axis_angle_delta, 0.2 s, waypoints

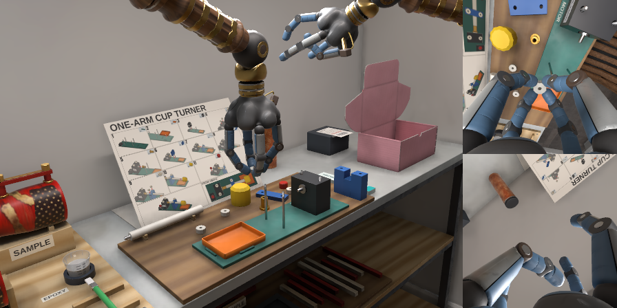R 679 -241 389, 79 21 -58, 56 15 82, 18, tips 0 34 122, 71 16 184, 0 72 179, -77 0 179. L 568 54 159, 1 -1 -100, -46 -89 0, 19, tips 0 19 178, 19 0 177, 0 -19 178, -19 0 178. Base. Camera -145 686 515, 74 -59 -32, -63 -77 -5

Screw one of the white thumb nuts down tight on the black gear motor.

right position: 0.0 -0.1 0.0; rotation: 0.78 0.62 0.08 0.1; gripper: 1.8; thumb: 0.0 0.0 0.0; index: 0.0 -0.1 0.0; middle: 0.0 0.0 0.0; ring: 0.0 -0.1 0.0
left position: -3.1 -4.9 2.2; rotation: 0.01 0.02 -1.00 4.0; gripper: 0.4; thumb: 0.0 -0.9 -0.5; index: -1.3 -0.1 -0.7; middle: -0.1 1.5 -0.8; ring: 1.5 0.0 -0.8
base: 0.0 0.0 0.0
